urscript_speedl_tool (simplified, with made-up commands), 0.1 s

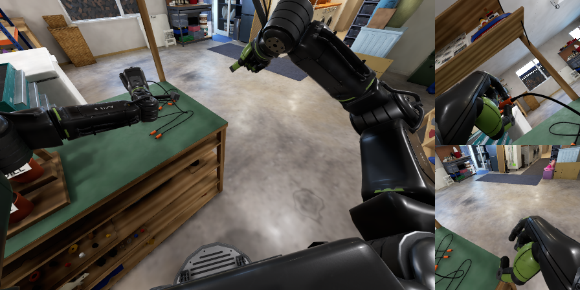R 62 179 500, -57 71 40, 57 -1 82, 19, tips 17 23 106, 17 71 108, 6 44 74, -10 40 66, -22 39 60. L -315 267 580, -45 51 74, 23 86 -45, 0, tips 17 -36 105, 19 -57 108, 6 -45 62, -10 -42 56, -22 -42 51. Base. Camera 490, 0 74 67, 100 0 0

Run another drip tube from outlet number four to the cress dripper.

right: speedl(in_tool([0.051, -0.085, 0.101, 0.19, 0.02, -0.22]), a=5)
right: rq_move(202)
right: set_thumb([0.000, 0.000, 0.000])
right: set_index([0.000, 0.000, 0.000])
right: set_middle([0.000, 0.000, 0.000])
right: set_ring([0.000, 0.000, 0.000])
right: set_little([0.000, 0.000, 0.000])
left: speedl(in_tool([-0.008, -0.206, -0.135, 0.27, 0.17, 0.02]), a=5)
left: rq_move(254)
left: set_thumb([0.000, 0.000, 0.000])
left: set_index([0.000, 0.000, 0.000])
left: set_middle([0.000, 0.000, 0.000])
left: set_ring([0.000, 0.000, 0.000])
left: set_little([0.000, 0.000, 0.000])
set_base([0.000, 0.000, 0.00])
